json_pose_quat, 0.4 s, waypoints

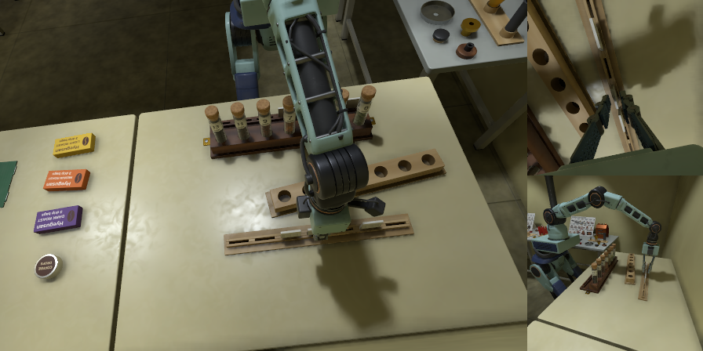R 685 11 69, -1 0 -100, 100 -1 -1, 23. Base. Camera 868 -79 728, -44 -3 -90, 10 99 -8
{"arm": {"position": [0.685, 0.011, 0.069], "rotation": [0.003, -0.709, -0.705, 0.003], "gripper": 0.023}, "base": [0.000, 0.000, 0.000]}

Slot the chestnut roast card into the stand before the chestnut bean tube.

{"arm": {"position": [0.685, 0.011, 0.054], "rotation": [0.001, -0.709, -0.705, 0.002]}}
